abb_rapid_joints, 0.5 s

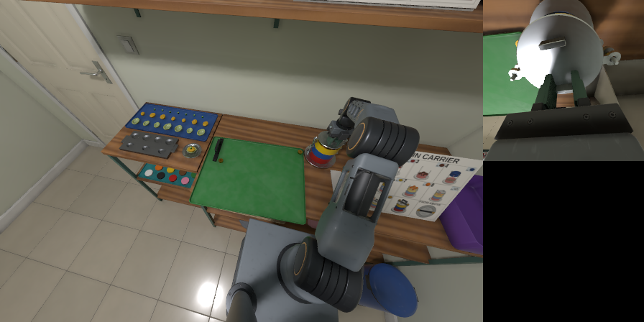R joints 11 49 69 -1 63 -20, 622 -114 160, 0 -1 -100, 16 -99 1, 27. Torso joints 547. Base. Head 14 55. Camera 9 184 744, 55 14 -82, 25 -97 0
MoveAbsJ [11.3,48.6,68.9,-0.5,62.7,-20.2], vmax, fine, tool0;
g_MoveTo 27.3;
Set_torso [547.3];
Set_base [0.0,0.0,0.0];
Set_head [14.5,55.5];

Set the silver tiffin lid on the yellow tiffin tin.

MoveAbsJ [11.3,49.4,69.3,-0.3,61.4,-20.4], vmax, fine, tool0;
g_MoveTo 37.3;
